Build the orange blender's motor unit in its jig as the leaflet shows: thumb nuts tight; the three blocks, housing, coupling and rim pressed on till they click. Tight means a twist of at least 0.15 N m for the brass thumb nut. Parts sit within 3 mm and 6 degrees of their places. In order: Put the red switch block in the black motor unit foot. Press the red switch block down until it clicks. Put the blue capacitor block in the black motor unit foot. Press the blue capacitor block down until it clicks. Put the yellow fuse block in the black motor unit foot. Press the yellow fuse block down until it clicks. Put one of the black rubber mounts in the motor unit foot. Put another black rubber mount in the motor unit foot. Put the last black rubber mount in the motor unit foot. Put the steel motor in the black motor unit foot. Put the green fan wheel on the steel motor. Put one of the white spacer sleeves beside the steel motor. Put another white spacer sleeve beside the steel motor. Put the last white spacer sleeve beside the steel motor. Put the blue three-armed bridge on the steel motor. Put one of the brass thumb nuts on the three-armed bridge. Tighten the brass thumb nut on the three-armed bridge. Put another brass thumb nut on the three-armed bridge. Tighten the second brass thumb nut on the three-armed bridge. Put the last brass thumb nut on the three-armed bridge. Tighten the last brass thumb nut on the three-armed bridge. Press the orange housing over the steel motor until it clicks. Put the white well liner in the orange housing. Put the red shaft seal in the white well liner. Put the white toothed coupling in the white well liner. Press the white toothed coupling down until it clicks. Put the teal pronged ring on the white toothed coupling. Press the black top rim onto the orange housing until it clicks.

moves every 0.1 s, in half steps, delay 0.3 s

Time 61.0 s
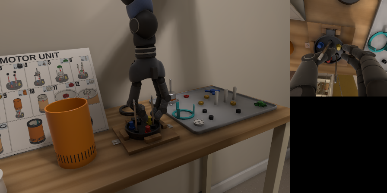C518 R499557387500600500588500548017t500480676i515520678m485518678e555415460

R508498513500470500500
R506498512500476500500
R505502506500484500500
R503506502500490500500
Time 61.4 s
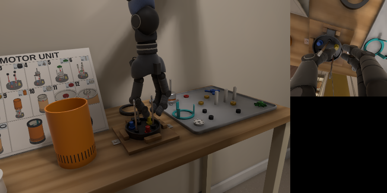C518 R500556390500600500578500563016t500480676i515519678m485519678e557412461

R501512498
R501518498
R503522500t500499501
Rt500498502
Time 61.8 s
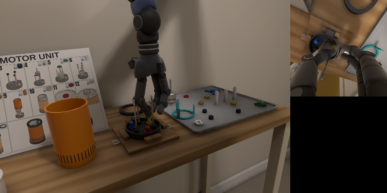C518 R501556392499600500568501573016t500480676i515519678m485519678e559411462

hold
Rt500497503
Rt500496504
hold
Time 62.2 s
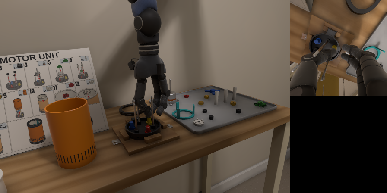C518 R500557392498600499568502573014t500482675i515519678m485519678e560412462

Rt500495504
R504510501
R504492501t500494504
R503464500
